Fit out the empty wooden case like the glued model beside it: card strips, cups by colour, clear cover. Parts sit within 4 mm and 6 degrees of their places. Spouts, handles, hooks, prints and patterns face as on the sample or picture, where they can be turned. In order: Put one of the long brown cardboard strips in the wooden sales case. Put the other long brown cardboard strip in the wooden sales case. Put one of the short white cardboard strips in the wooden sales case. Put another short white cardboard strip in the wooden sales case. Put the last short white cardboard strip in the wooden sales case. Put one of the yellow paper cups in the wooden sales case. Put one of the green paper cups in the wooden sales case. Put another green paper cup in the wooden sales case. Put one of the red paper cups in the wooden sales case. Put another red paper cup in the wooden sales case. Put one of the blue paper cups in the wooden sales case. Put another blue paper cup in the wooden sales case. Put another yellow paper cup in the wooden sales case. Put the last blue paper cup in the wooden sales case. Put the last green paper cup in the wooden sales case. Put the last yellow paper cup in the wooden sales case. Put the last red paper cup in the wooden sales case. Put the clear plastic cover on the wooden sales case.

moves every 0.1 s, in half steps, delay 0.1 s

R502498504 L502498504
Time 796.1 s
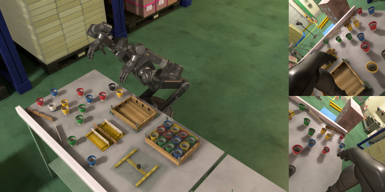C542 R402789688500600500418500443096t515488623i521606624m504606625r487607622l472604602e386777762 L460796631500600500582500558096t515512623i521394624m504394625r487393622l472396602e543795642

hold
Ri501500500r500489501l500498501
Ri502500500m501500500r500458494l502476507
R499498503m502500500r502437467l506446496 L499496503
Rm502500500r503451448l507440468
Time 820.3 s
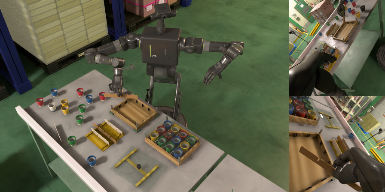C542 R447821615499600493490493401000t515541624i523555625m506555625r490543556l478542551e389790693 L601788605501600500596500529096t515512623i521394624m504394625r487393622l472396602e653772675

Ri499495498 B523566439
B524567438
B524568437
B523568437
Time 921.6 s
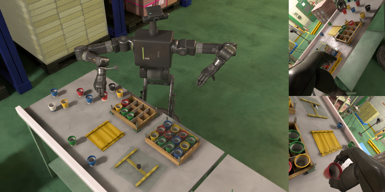C542 R421815610500600500484500401041t514519625i523574625m506574625r490541560l479541554e371783693 L590788603500600500594500534096t515512623i521394624m504394625r487393622l472396602e640772672

R622508483502476499500
R623514482500478500500
R622520483500478500500
R616530485499478498500e554520419
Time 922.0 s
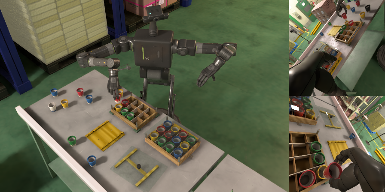C542 R444817607500600500499500400040t514519625i523574625m506574625r490541560l479541554e378787675 L590788603501600500594500534096t515512623i521394624m504394625r487393622l472396602e640772672

R605538486499478498500
R577546490499482498500
R546546495500486500500
R517530499
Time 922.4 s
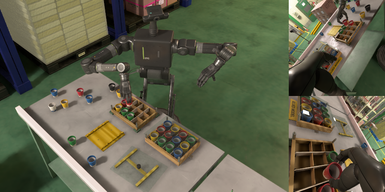C542 R461823604500600500511500401040t514519625i523574625m506574625r490541560l479541554e388791662 L590788603500600500594500534096t515512623i521394624m504394625r487393622l472396602e640772673

hold
hold
hold
hold
hold
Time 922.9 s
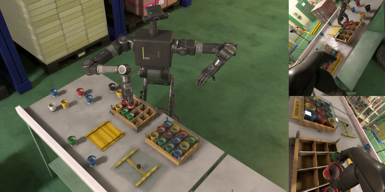C542 R463827604500600500514500401040t514519625i523574625m506574625r490541560l479541554e389794661 L590788603500600500594500534096t515512623i521394624m504394625r487393622l472396602e640772672

R496500502
R495500502
hold
R496498502
hold
